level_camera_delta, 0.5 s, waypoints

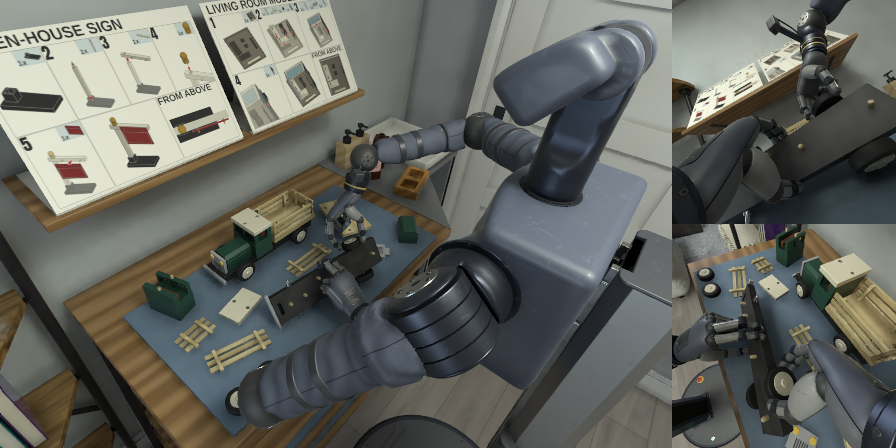R 70 700 788, 38 82 -43, -92 40 -3, 47, tips 16 15 124, 24 76 125, 5 77 124, -10 43 56, -22 42 51. L 19 746 696, -48 53 70, 39 84 -37, 65, tips 15 -7 124, 24 -87 125, 7 -87 125, -10 -43 56, -22 -42 51. Base. Camera 820, 3 63 78, 100 -5 0

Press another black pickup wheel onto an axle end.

R498497501500500500485t503548481i498476494m500477493r500499500l500500500 L500501500500500500485t506450486i497526496m499526494r500501500l501500500 B500500500
